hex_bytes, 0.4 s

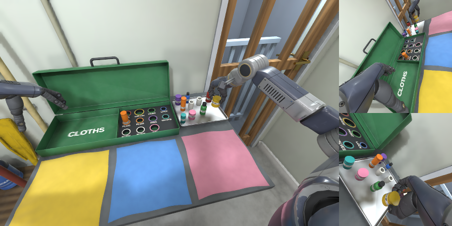R 229 402 544, 15 98 9, -53 0 85, 33, tips 15 22 124, 24 71 125, 6 70 125, -10 42 56, -22 41 51. L -386 297 314, 0 100 0, -55 0 -84, 96, tips 15 12 123, 21 -106 124, 4 -106 125, -13 -107 122, -28 -104 102. Base. Head -12 42. Camera 500, 0 67 74, 100 0 0

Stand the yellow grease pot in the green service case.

9ED94C6487AF7F4628CEE80081B7EE7FF7F27FD8008008008018117F8800800800800800800800800800000800800800800800800800800800800800800800800800800800800800800
